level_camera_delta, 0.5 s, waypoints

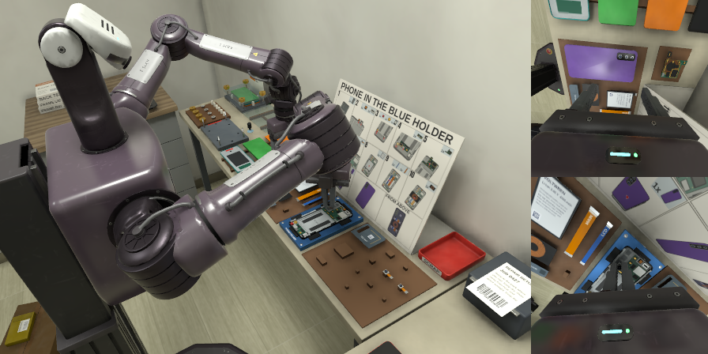R 95 680 802, 0 100 -1, 95 0 -31, 7. L 3 626 985, 0 100 0, 89 0 46, 81. Base. Camera 723, -7 58 81, 99 11 0

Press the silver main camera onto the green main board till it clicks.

R500500501500500500497 L500500500500500500500 B500500500
